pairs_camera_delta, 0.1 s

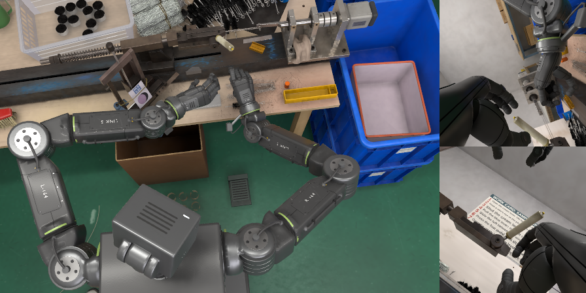R 34 -229 1264, -33 -72 61, -15 -60 -79, 11, tips 15 23 91, 15 56 91, 5 36 62, -8 34 56, -18 34 49. L -42 -180 1140, 20 -76 62, -97 -7 23, 36, tips 13 -15 105, 18 -64 105, 3 -64 105, -11 -64 102, -23 -66 92. Base. Camera 1983, -4 -34 -94

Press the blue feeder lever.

R: position x=-2 y=+9 z=+2 rotation rx=-1.5 ry=+0.1 rz=-1.2 grip=-1 thumb thumb_x=+0 thumb_y=+0 thumb_z=+0 index index_x=+0 index_y=+0 index_z=+0 middle middle_x=+0 middle_y=+0 middle_z=+0 ring ring_x=+0 ring_y=+0 ring_z=+0 little little_x=+0 little_y=+0 little_z=-1 | L: position x=-58 y=+43 z=+8 rotation rx=-9.3 ry=+7.9 rz=+1.2 grip=+1 thumb thumb_x=+0 thumb_y=+0 thumb_z=+0 ring ring_x=+0 ring_y=+0 ring_z=+0 little little_x=+0 little_y=+0 little_z=+0
